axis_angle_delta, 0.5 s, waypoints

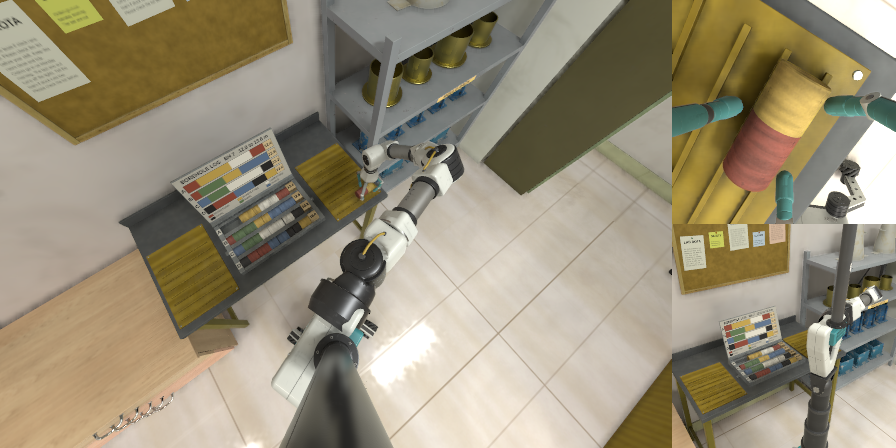R 229 -684 25, 0 0 -100, -94 35 0, 75, tips 0 -44 199, 38 22 199, -38 22 199. Base. Head -57 68. Camera 3 -62 1181, 21 -31 -93, -84 -55 0

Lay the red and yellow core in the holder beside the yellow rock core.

position: 0.0 0.0 0.0; gripper: 4.7; thumb: 0.0 1.6 0.0; index: -1.2 -0.7 0.0; middle: 1.3 -0.8 0.0
base: 0.0 0.0 0.0
